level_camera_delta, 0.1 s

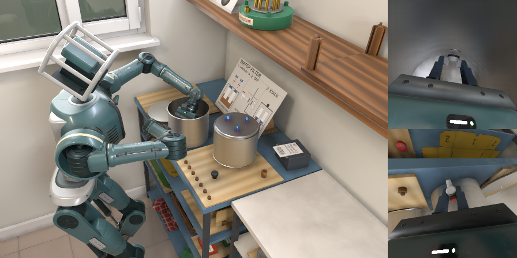R -110 1057 1362, 34 76 56, -74 -15 65, 19. L -69 1055 1410, -40 79 -46, -76 -1 65, 39. Base. Camera 1108, 0 59 81, 100 0 0

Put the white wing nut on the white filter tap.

R500500500500500500481 L499500499500500500488 B500500500
